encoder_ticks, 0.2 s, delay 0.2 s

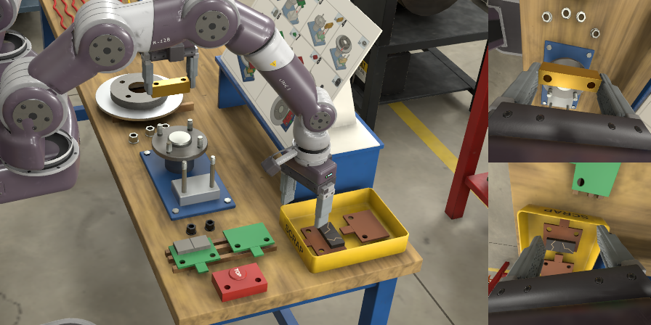R joints 13 48 18 76 0 37 -32, 525 -296 91, 2 0 -100, -32 95 0, 79. L joints -18 7 41 97 -1 35 -73, 389 82 177, 0 1 -100, 100 -4 0, 84. Torso joints 745. Base. Camera -112 -1325 1070, 35 72 -59, 91 -40 6
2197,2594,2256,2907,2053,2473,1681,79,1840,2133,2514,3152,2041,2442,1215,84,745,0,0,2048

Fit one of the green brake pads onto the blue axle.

2199,2409,2363,3143,2052,2321,1321,79,1840,2133,2514,3152,2040,2442,1216,74,745,0,0,2048
